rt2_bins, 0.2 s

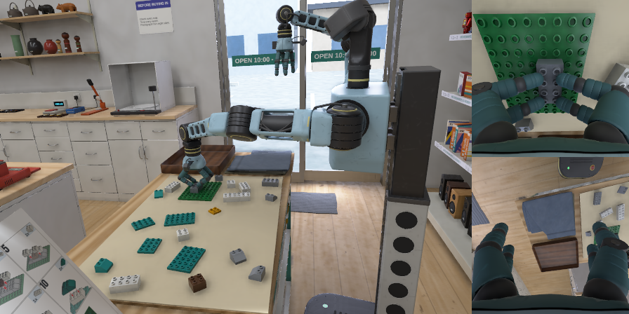R 357 -311 427, 0 0 -100, 0 100 0, 112, tips 19 -66 131, 19 66 131, -19 66 131, -19 -66 131. L 609 77 30, 1 -1 -100, 98 18 0, 13, tips 19 14 108, 19 -15 108, -19 -15 108, -19 15 108. Base. Camera 0 1060 518, 39 -87 -31, -92 -39 -6

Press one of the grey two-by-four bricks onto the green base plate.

0 128 128 128 128 128 128 0 128 128 128 128 128 128 128 128 128 128 128 128 128 128 125 128 128 128 255 128 128 128 128 128 128 128 128 128 128 128 128 128 128 128
